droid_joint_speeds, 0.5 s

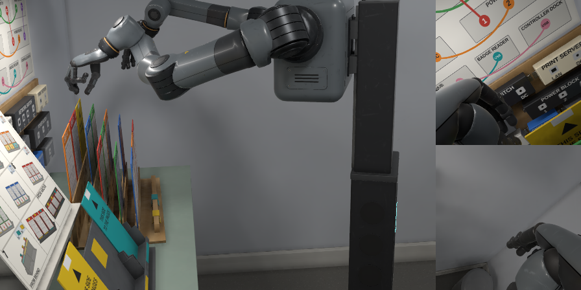R joints 58 61 -34 61 -128 71 -149, 723 -394 357, 0 0 -100, 91 -42 0, 96, tips 17 -13 122, 29 106 123, 6 107 125, -18 107 121. L joints 66 16 -54 73 14 -88 83, 725 -7 355, 23 1 -97, -89 -40 -21, 14, tips 17 -32 124, 25 -62 125, 6 -62 124, -13 -40 67. Torso joints 768. Base. Camera -176 1572 689, 29 -92 -28, -96 -29 -4

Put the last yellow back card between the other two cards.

[0.00, 0.00, 0.00, 0.00, 0.00, 0.00, 0.00, 0.00, 0.000, 0.000, 0.000, 0.000, 0.000, 0.000, 0.000, 0.000, 0.000, 0.000, 0.000, 0.000, 0.22, -0.34, -0.15, -0.74, -0.01, 0.37, 0.11, 0.86, 0.000, 0.000, 0.000, 0.000, 0.000, 0.000, 0.000, 0.000, 0.000, 0.000, 0.000, 0.000, 0.000, 0.000, 0.000, 0.000]
